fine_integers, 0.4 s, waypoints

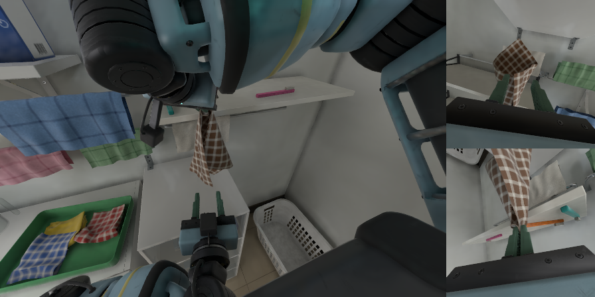R 475 -98 1277, 67 -44 -60, 56 83 1, 3. L 382 -72 1067, 97 -23 -12, 23 97 2, 44. Base. Head -20 37. Camera 150 -30 1406, 75 -27 -61, -34 -94 0
47529,-9750,127701,6511,21335,-3183,261,38173,-7209,106726,2148,16802,-1603,4353,0,0,0,-3496,6498

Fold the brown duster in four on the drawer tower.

47533,-9743,127701,6606,21311,-3230,0,37996,-7698,107105,1965,16647,-1501,4353,-5,11,0,-3493,6498
